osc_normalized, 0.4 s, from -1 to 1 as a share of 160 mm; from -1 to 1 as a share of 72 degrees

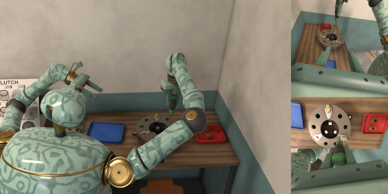R 540 -344 269, 3 2 -100, 54 -84 0, 29. L 494 9 286, 0 -91 -42, -100 0 0, 52. Base. Camera -515 -482 991, 81 21 -55, 26 -97 2

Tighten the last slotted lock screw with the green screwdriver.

[0.004, 0.008, 0.000, -0.004, 0.004, -0.644, 1.00, 0.000, 0.000, 0.000, 0.000, 0.000, 0.000, 0.05, 0.000, 0.000, 0.000]
